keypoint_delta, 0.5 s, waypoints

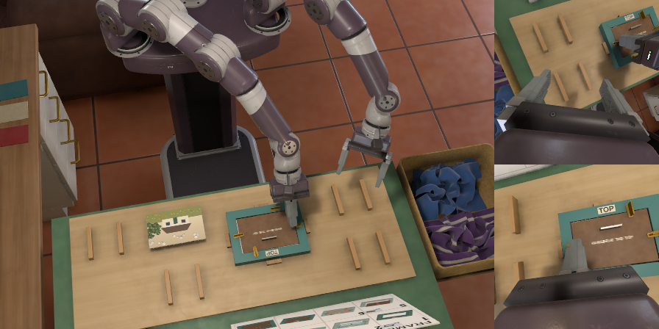R 111 1456 683, 11 81 -58, -98 0 -19, 0. L 285 1380 777, -21 83 -51, -93 -2 36, 94. Base. Camera 1509, -1 86 51, 100 1 0

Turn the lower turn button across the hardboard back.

R459484539496505505496505505 L500500500500500501500500501 B500500500
